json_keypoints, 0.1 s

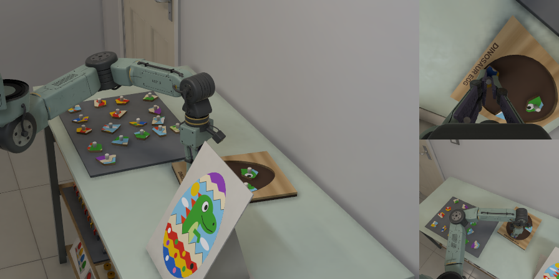R 693 -127 874, 0 0 -100, 85 53 0, 9. Base. Camera 126 -1505 1766, 35 81 -47, 92 -39 2
{"arm": {"points": [692.9, -127.1, 994.4, 680.6, -134.4, 874.3, 705.3, -119.1, 874.4]}, "base": [0.0, 0.0, 0.000]}

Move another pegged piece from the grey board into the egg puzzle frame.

{"arm": {"points": [692.8, -126.9, 982.3, 684.2, -132.1, 862.3, 701.6, -121.3, 862.4]}, "base": [0.1, 0.0, 0.000]}
